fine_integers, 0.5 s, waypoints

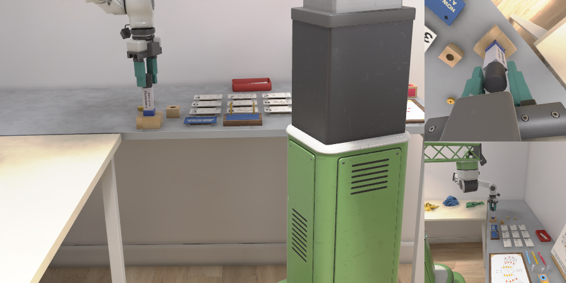R 608 231 136, 0 0 -100, -56 83 0, 37. Base. Camera -1013 587 509, 90 -30 -33, -33 -94 -4
60794,23139,13609,9246,-29979,50,3700,0,0,0

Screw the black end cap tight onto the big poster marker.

60832,23134,13658,22914,-21338,48,3700,37,-16,0
